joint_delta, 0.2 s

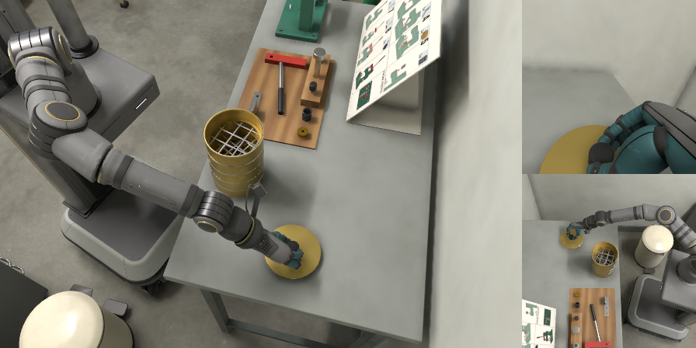R joints 38 77 57 64 118 -20 -131, 709 -12 33, 18 51 -84, 94 -34 0, 21, tips 13 21 105, 18 54 106, 4 55 105. Torso joints 525. Base. Camera 836 -308 882, -29 42 -86, 84 54 -2

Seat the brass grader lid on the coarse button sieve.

R501496502502501497500485t502516495i500489497m500495498 B500500500
